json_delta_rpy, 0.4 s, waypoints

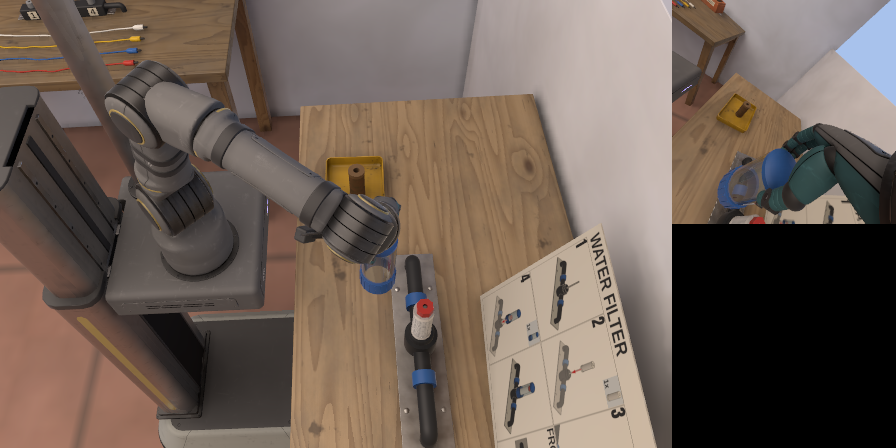R 391 -125 318, 0 -1 -100, 39 92 -1, 46, tips 13 7 105, 18 66 105, 3 67 105. Base. Camera 364 -583 1053, -4 55 -83, 100 -2 -6

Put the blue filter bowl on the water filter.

{"arm": {"position": {"x": 68.1, "y": -40.7, "z": -7.0}, "rotation": {"roll": 0.4, "pitch": 0.2, "yaw": 14.3}, "grip": 0.39, "thumb": {"thumb_x": 0.9, "thumb_y": 21.7, "thumb_z": -3.0}, "index": {"index_x": -1.2, "index_y": -13.1, "index_z": -2.6}, "middle": {"middle_x": 0.3, "middle_y": -9.0, "middle_z": -2.0}}}
